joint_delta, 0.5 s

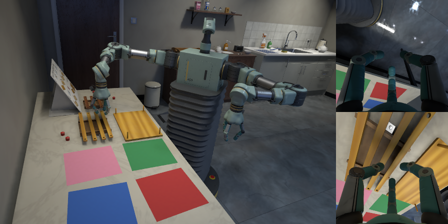R joints 104 62 -116 92 123 -91 -85, 489 -426 98, 0 0 -100, -76 65 0, 42, tips 0 -29 147, 25 14 146, -25 15 146. L joints 87 64 -88 128 124 -109 24, 380 296 117, 0 0 -100, -26 97 0, 42, tips 0 29 147, 25 -15 147, -25 -14 147. Torso joints 340. Base. Camera 1427 392 693, -83 -35 -43, -43 90 9

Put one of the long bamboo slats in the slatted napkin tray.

R397375560140557493278500t500499500i500499500m501500500 L500500500501500500500501t500500500i500500500m500500500 B500500500
